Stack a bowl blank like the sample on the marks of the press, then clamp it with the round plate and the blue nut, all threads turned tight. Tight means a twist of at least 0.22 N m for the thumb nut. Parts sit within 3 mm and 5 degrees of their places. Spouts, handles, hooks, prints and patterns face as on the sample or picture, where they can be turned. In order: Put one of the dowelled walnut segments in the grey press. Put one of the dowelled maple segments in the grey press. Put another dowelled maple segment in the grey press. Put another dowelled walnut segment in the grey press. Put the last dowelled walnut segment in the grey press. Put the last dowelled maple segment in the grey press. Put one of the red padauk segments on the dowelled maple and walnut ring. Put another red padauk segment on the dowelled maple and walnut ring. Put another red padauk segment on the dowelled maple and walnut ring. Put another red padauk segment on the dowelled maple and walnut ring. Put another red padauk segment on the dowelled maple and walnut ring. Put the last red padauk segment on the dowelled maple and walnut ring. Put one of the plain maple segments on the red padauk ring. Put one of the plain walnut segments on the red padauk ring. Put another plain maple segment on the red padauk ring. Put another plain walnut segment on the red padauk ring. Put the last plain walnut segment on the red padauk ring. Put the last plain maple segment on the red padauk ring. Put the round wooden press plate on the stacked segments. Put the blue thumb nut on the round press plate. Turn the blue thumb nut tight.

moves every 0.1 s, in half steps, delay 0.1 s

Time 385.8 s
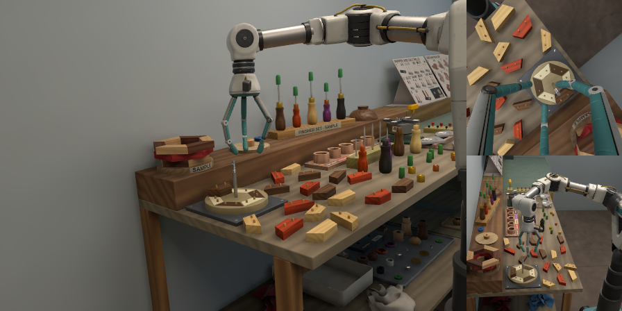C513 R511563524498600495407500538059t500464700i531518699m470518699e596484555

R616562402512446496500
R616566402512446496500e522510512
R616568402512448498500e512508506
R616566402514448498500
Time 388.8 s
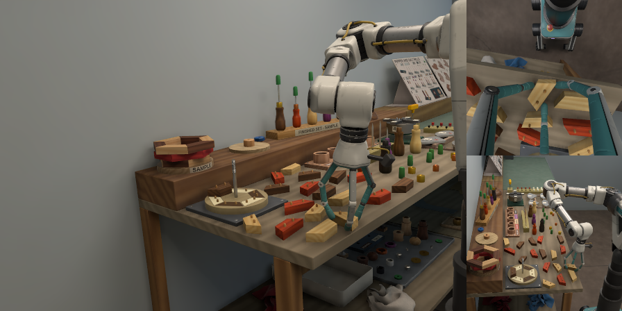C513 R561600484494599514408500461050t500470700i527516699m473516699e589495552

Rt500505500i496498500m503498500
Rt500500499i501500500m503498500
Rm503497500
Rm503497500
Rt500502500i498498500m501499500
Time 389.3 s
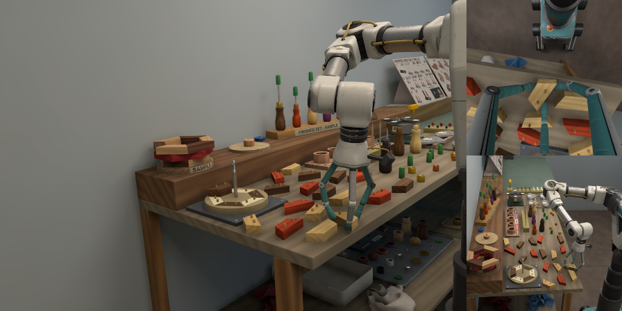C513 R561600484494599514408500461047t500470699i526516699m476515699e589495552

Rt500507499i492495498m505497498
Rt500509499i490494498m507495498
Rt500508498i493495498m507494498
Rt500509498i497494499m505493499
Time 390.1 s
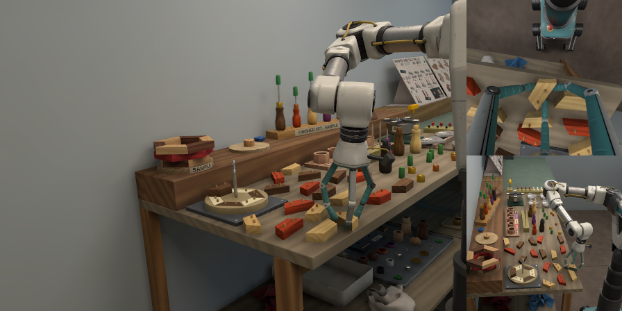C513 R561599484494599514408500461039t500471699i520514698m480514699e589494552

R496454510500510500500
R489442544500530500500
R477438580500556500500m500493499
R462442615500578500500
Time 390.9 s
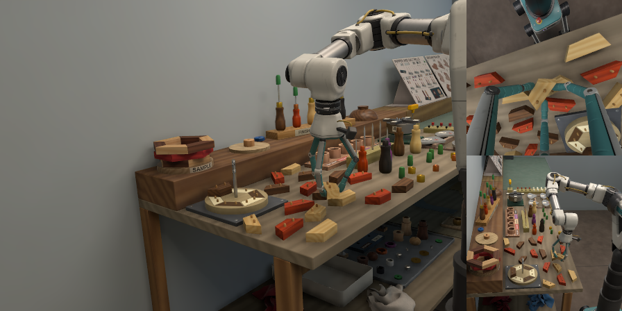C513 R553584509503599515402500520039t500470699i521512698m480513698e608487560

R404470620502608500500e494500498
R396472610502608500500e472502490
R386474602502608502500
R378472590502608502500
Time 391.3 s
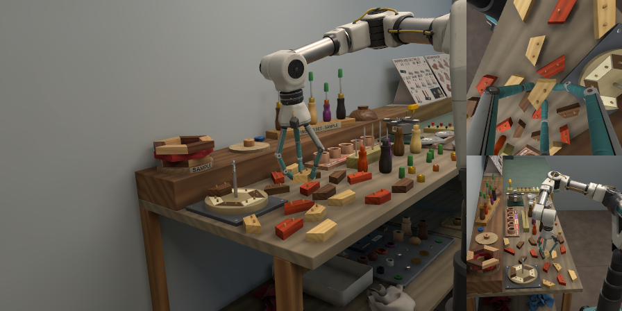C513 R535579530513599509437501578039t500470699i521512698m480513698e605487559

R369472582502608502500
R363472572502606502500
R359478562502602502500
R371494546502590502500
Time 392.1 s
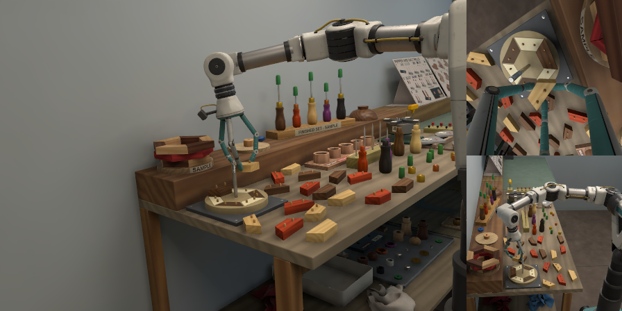C513 R499580547515599495526501597039t500470699i521512698m480513698e577496543

R500524498502502502500
hold
hold
hold
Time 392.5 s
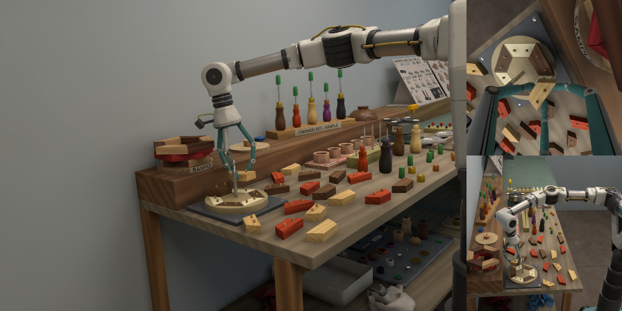C513 R499584547515599495527501596039t500470699i521512698m480513698e577498543

R500510496
R500520496
R498528496
R498526496
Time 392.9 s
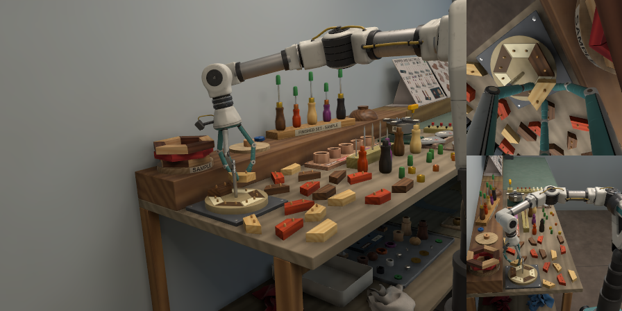C513 R499586547515599495527501596039t500470699i521512698m480513698e577499543

R498520496
R500516496
R500518496
R500520496
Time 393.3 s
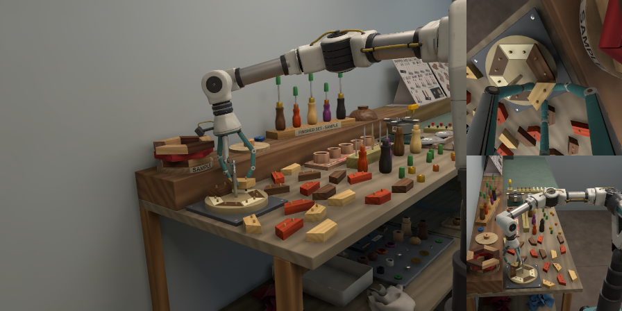C513 R498590547515599495527501596039t500470699i521512698m480513698e576501542

R500516496
hold
hold
hold
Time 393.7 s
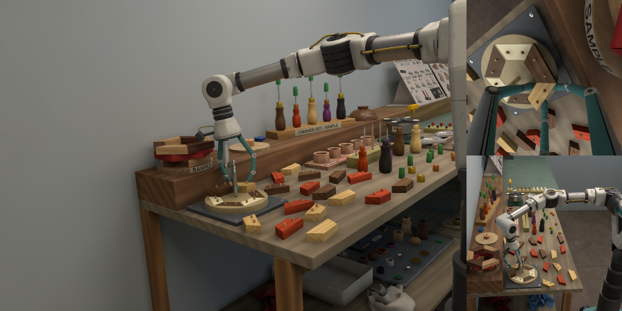C513 R498592547515599495527501596039t500470699i521513698m480513698e576503542

Rt500505499i500497500m501497500
Rt500499500i500499500m500500501
R500496496i501500500m499500500
R500490496t500498500i502500500m498500500
R502470496t500498500i503501500m498501499
R504446496t500497500i503501500m497501500
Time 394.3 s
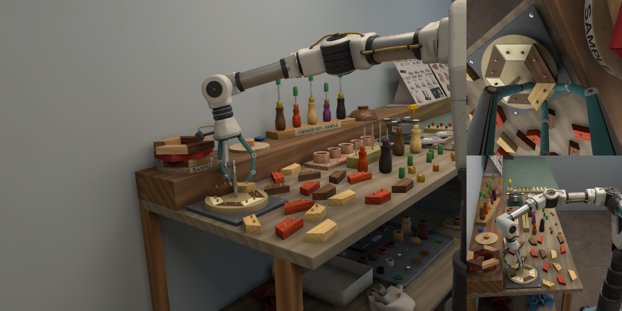C513 R498591547515599495527500596044t500468699i522514699m478514699e576502542

R516418496500494500500t500496500i508504500m492503500
R536404493500486500500t500498500i507503501e534440527
R578424487500464500500m494503501e575440553
R620460472500442500500e603448568
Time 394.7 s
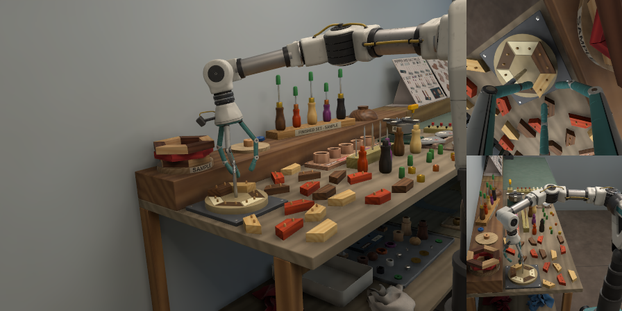C513 R503578546515599497520500598057t500465699i530518699m470517699e581493547

R647492451500424500500i501500500
R651508435500414498500
R641526414500410498500
R624538394500408496500
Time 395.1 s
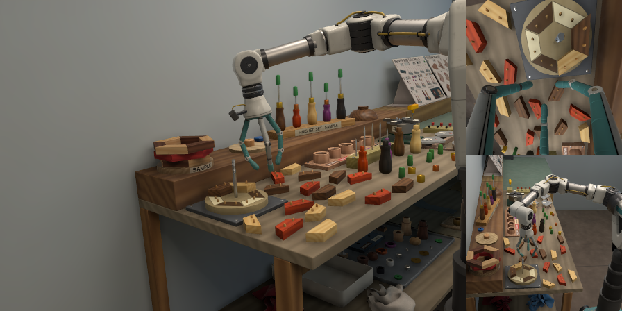C513 R526578538514599504475499597058t500465699i531518699m469518699e600488557

R604548376500410496500
R584550363500412498500e500510502
R562548357500418498500
R544544359500426498500
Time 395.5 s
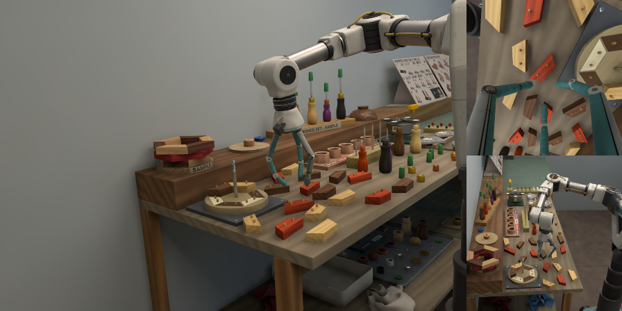C513 R541586518511599511432499573058t500465699i531518699m469518699e603489558

R528534377498442498500
R516526404498456498500
R509514440498474500500
hold
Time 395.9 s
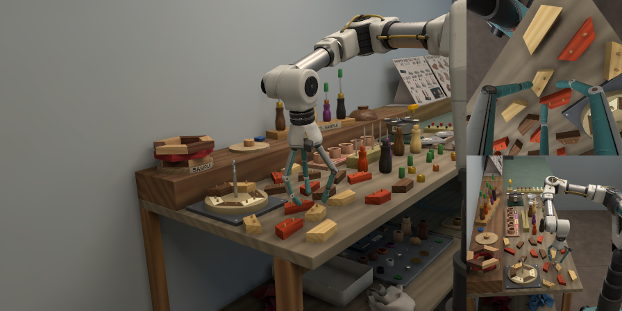C513 R544592501508599514414500550058t500465699i531518699m469518699e594491554

hold
hold
hold
hold
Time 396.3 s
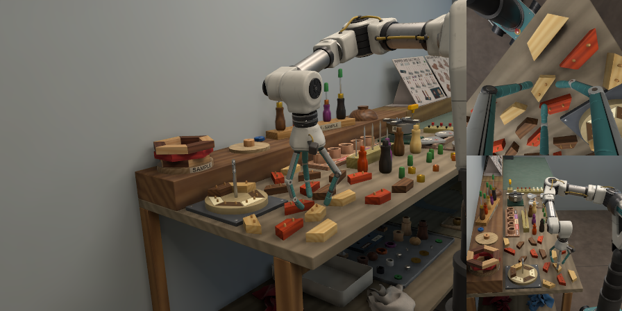C513 R545592500507599514413500549058t500465699i531518699m469518699e594491554

R500516496
R498532496
R498542498
R498540498
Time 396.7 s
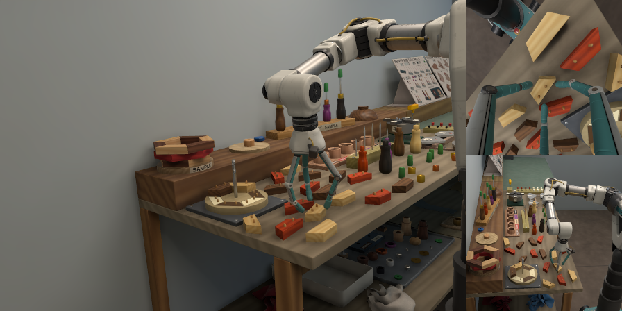C513 R545596500508599513413500549058t500465699i531518699m469518699e593494554

R500526498
hold
hold
hold
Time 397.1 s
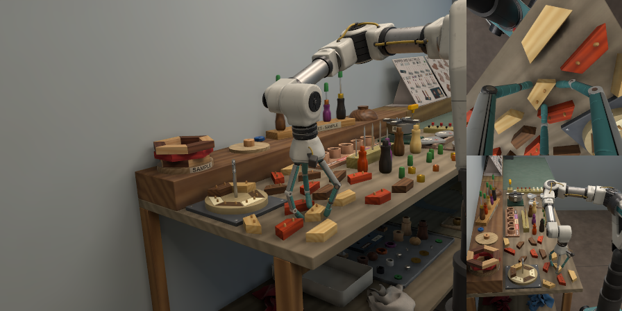C513 R544599501507599513413500549058t500465699i531518699m469518699e592496554

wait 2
Rt500502500i498499500m502498500
Rt500504500i496498500m504497500
Rt500504500i496498500
Rt500504500i496498500m504498500
Rt500504500i496498500m505498500
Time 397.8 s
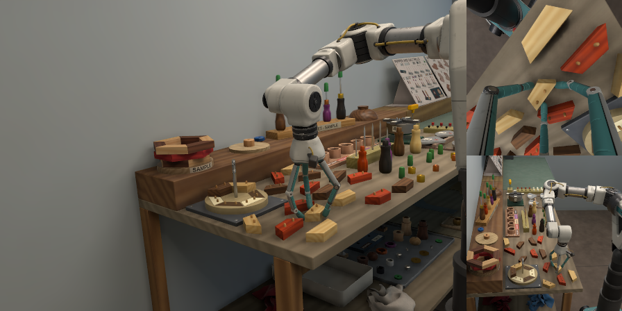C513 R544599501507599513413500549049t500469699i527515699m473515700e592496554

Rt500504500i496498500m504498500
Rt500499500i496497500m500499500
Ri496497500m499500500
Ri496497500
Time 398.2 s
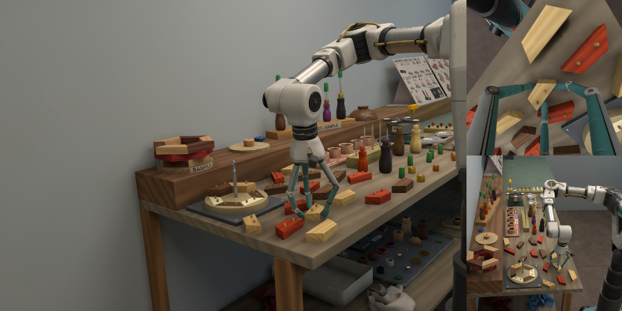C513 R544599501507599513413500549045t500468699i522513700m475515700e592496554

Ri496497500
Rt500502499i498498499m503498499
Rt500507499i494496498m508495498
Rt500509498i492494497m510494497
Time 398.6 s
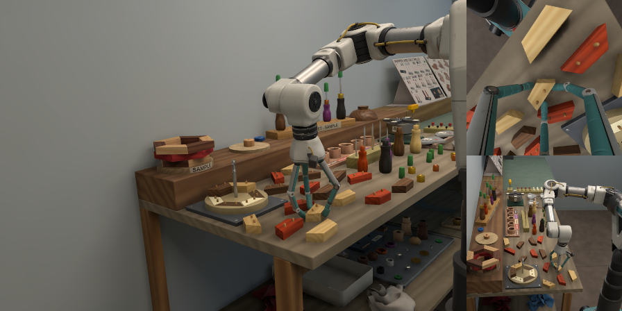C513 R544599501507599513413500549040t500469699i519512699m478513699e592496554

Rm506495498
Rt500510498i495493498m503495499
R500496496t500508499i497492499m501495500
R500490498
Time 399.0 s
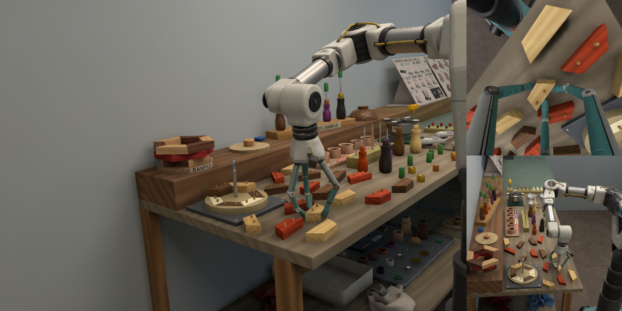C513 R544599501507599513413500549036t500470699i516512699m482513698e592496554

R498472498500504500500
R494456500500514500500t500509498i498492498m501495499
R482450506500546500500e502476498
R468454515502580500500
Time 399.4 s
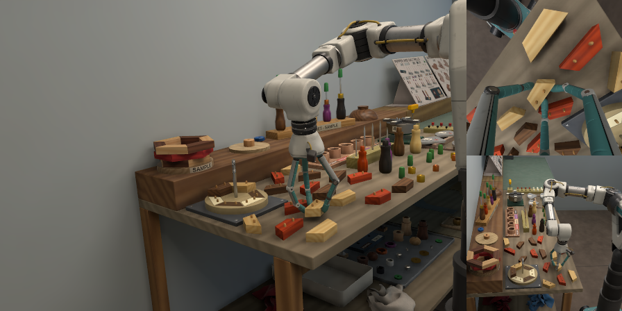C513 R544594501508599513417500556036t500469699i516511699m482512698e593493554

R456460523500610500500i499492499m499495500
R452464527500624500500
R450466529500632500500
R450470529500634500500e510500506
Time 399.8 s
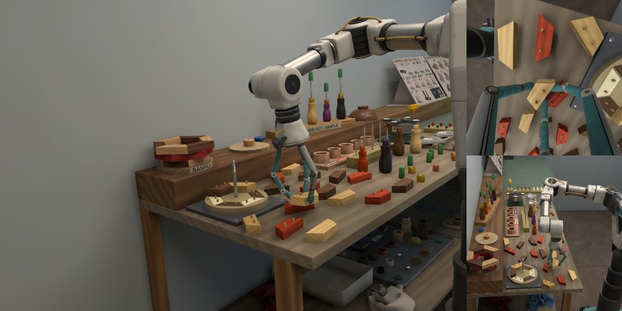C513 R537588505515599505468500595036t500469699i517511699m481512699e593493554

R451476531502636500500m499494499e510500506
R451482531502636500500e510502506
R453484531502636500500e514504508
R454486529502636502500e518500510
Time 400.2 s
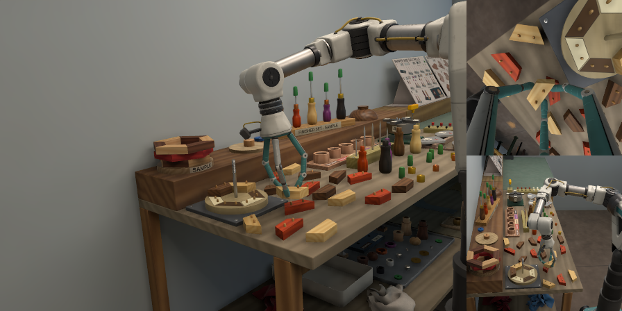C513 R528585510514599492551499586036t500469699i516511699m481511699e594493555

R454486527502636502500e520496510
R456488527502636502500
R456486527500636502500
R456488525500636502500
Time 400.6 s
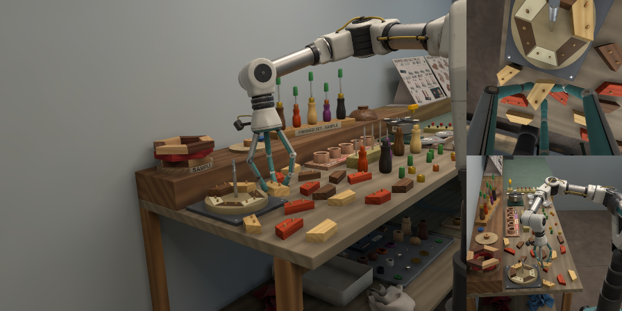C513 R520583514504599486596500527036t500469699i516511699m481511699e597492556

R456486525500636502500
R456486523500636500500
R458488521500630500500e504478500
R462494519500618500500e498476496
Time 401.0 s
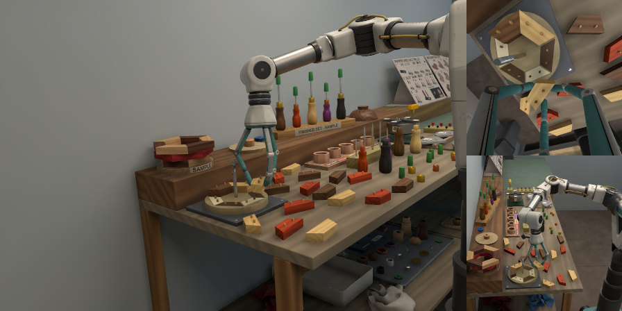C513 R513582518495599486592500462036t500469699i516511699m481511699e599490557

R472514512500586500500
R484534504502552500500
R494536500502524500500
hold
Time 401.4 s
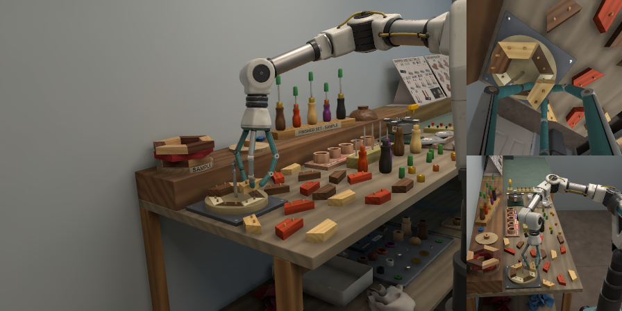C513 R509586520490599489571500430036t500468699i516511699m481511699e597489556

R500506498
hold
hold
hold
R502506498500500502500
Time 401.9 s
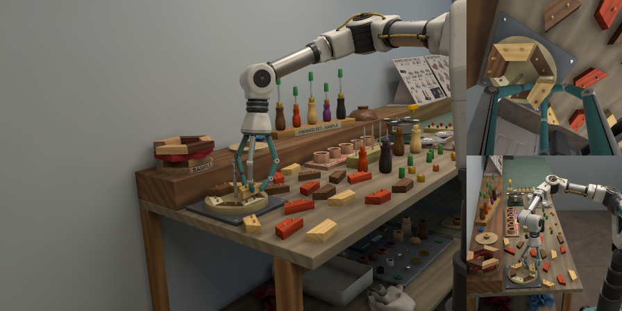C513 R509587520489599490570500429036t500468699i516511699m481511699e597489556

R504514496498500504500
R504520496
R504518498
R502518496
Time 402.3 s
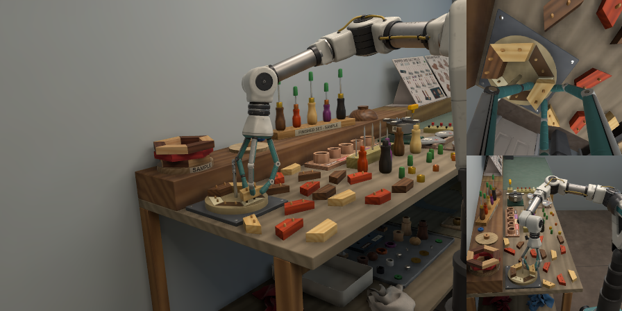C513 R509590520488599489570501429036t500468699i516511699m481511699e598491557

R502518496
R500514496
hold
hold
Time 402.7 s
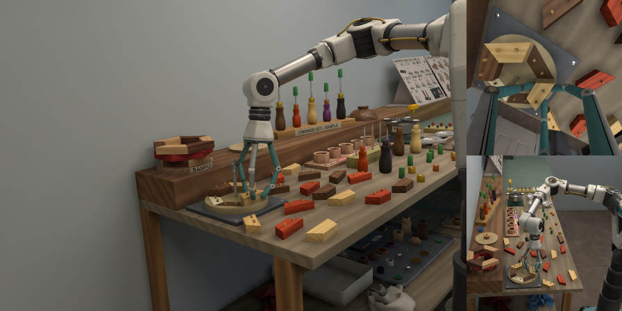C513 R509592520488599489570501429036t500469699i516511699m481511698e598493557

hold
R500498498t500505499i500496499m500498500
Rt500500501i500500501m500500501
R500496498t500499500i501500500m499500500
R500492498t500499500i502501500m498500500
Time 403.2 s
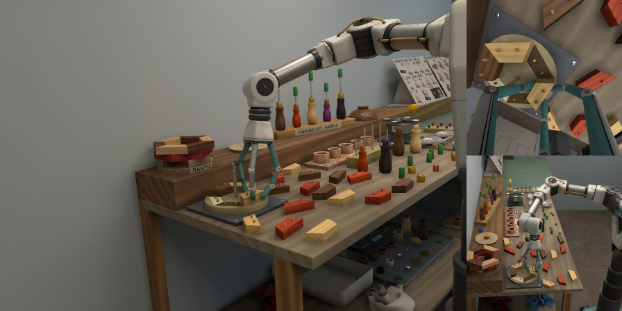C513 R509592520488599489570501429038t500467700i517512699m480512699e598493557

R502472498t500498499m497501499
R506452506500504500500t500498500i503501500m497501500
R523444538500516500500t500494500i510505500m491505500
R543450575500530500500t500496500i512505500
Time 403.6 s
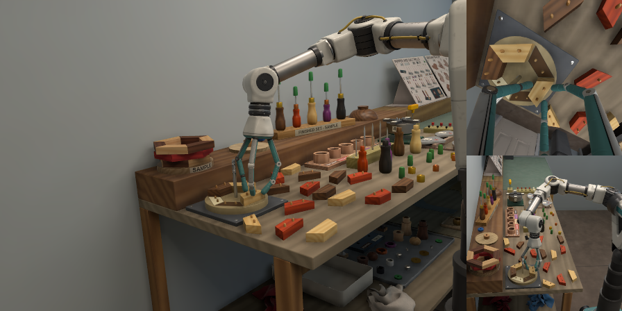C513 R510587522487599489568501427047t500463700i522514699m476514699e600490557

R562466613500544500500t500499500m493504501
R572486631500552498500t500503500e601492532
R572518629500550498500e590504526
R564542615500546498500
